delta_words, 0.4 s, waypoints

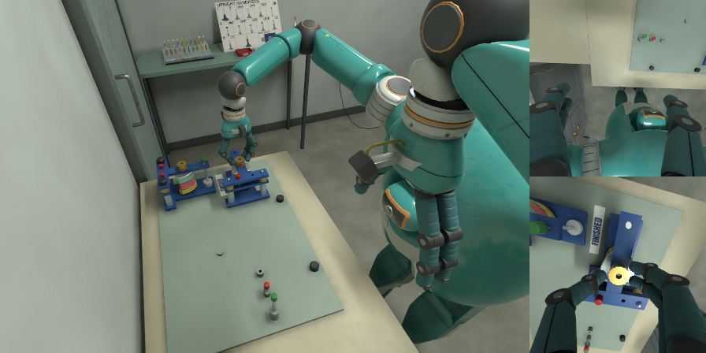R -93 573 738, 0 100 0, 83 0 56, 31, tips 0 -25 145, 12 24 146, -12 24 147. L 155 301 248, 0 100 0, -30 0 95, 126, tips 0 75 145, 12 -74 147, -12 -74 147. Base. Camera 707, -2 66 75, 100 2 0

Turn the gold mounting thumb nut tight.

R up 1 tipaway 0 close 9t500505500i500497500m500496500 L right 0 B500500500
